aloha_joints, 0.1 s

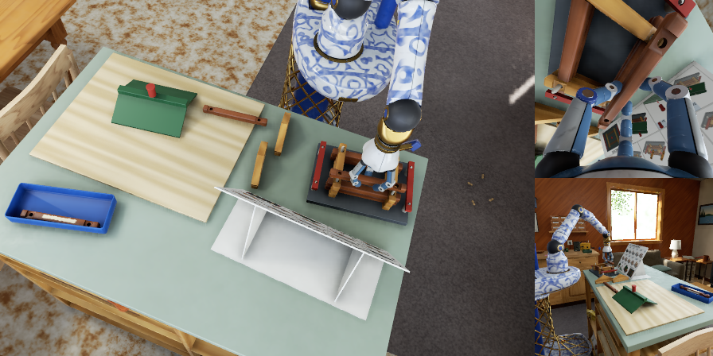R joints -16 33 -12 99 9 47 11, 543 58 112, 3 0 -100, 98 -18 3, 31, tips 0 -11 148, 23 19 147, -23 19 147. Torso joints 572. Base. Camera 1100 -248 1022, -51 4 -86, -4 100 7
[-0.282, 0.580, -0.212, 1.724, 0.149, 0.826, 0.185, 0.22, 0.000, -0.011, 0.148, 0.023, 0.019, 0.147, -0.023, 0.019, 0.147, 0.572, 0.000, 0.000, 0.000]

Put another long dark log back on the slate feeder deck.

[-0.281, 0.571, -0.210, 1.757, 0.159, 0.781, 0.188, 0.11, 0.000, 0.013, 0.133, 0.021, 0.003, 0.145, -0.019, 0.002, 0.143, 0.572, 0.000, 0.000, 0.000]
